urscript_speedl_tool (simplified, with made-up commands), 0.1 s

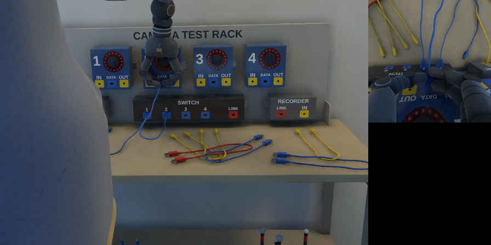R -91 322 1452, -8 98 17, -99 -10 11, 6, tips 0 -17 159, 15 8 160, -15 14 159. Camera 1294, -1 30 95, 100 3 0

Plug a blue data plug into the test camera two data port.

speedl(in_tool([-0.016, 0.011, 0.001, 0.00, 0.00, 0.00]), a=5)
rq_move(255)
set_thumb([0.000, 0.016, -0.005])
set_index([0.000, 0.000, 0.000])
set_middle([0.000, -0.012, -0.006])
